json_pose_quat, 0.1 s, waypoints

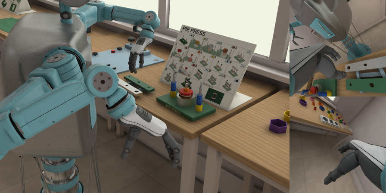R 271 -479 222, 0 0 -100, 96 -29 0, 96, tips 15 -12 123, 21 106 124, 4 106 125. L 349 311 132, 0 -2 -100, 59 81 -1, 51, tips 15 -13 125, 24 -80 126, 6 -80 125. Base. Camera 153 -1137 710, 14 89 -44, 99 -15 1
{"right": {"position": [0.271, -0.479, 0.222], "rotation": [0.001, -0.804, -0.594, 0.001], "gripper": 0.096, "thumb": [0.015, -0.012, 0.123], "index": [0.021, 0.106, 0.124], "middle": [0.004, 0.106, 0.125]}, "left": {"position": [0.349, 0.311, 0.132], "rotation": [0.001, 0.309, 0.951, -0.008], "gripper": 0.051, "thumb": [0.015, -0.013, 0.125], "index": [0.024, -0.080, 0.126], "middle": [0.006, -0.080, 0.125]}, "base": [0.000, 0.000, 0.000]}

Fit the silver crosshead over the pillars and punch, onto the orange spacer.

{"right": {"position": [0.271, -0.479, 0.223], "rotation": [0.001, -0.801, -0.598, -0.001]}, "left": {"position": [0.325, 0.334, 0.110], "rotation": [-0.004, 0.424, 0.905, -0.007], "thumb": [0.015, -0.014, 0.125]}}
